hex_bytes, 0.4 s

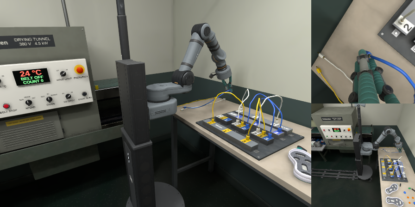R 534 375 1244, 40 89 22, 31 9 -95, 16. Base. Camera 1385, -2 34 94, 100 5 0

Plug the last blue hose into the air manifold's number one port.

503CC08404DA4FE48BFF2800800800
